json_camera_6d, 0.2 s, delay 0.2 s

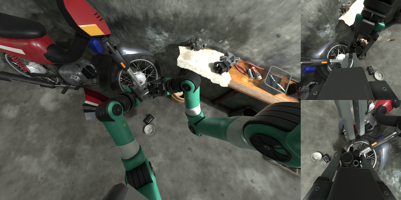R 8 -63 587, -61 2 79, -11 -99 -6, 61. L -29 -55 511, 39 -37 84, 63 77 5, 11. Base. Camera 578, 0 -36 -93
{"right": {"position": [0.008, -0.063, 0.587], "rotation": [-0.782, 0.128, -0.610, -0.112, -0.992, -0.064], "gripper": 0.061}, "left": {"position": [-0.029, -0.055, 0.511], "rotation": [0.669, -0.517, -0.534, 0.635, 0.771, 0.048], "gripper": 0.011}, "base": [0.000, 0.000, 0.000]}

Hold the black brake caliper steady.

{"right": {"position": [0.008, -0.064, 0.586], "rotation": [-0.782, 0.129, -0.610, -0.112, -0.992, -0.066], "gripper": 0.051}, "left": {"position": [-0.030, -0.056, 0.514], "rotation": [0.669, -0.517, -0.534, 0.635, 0.771, 0.049], "gripper": 0.000}, "base": [0.000, 0.000, 0.000]}
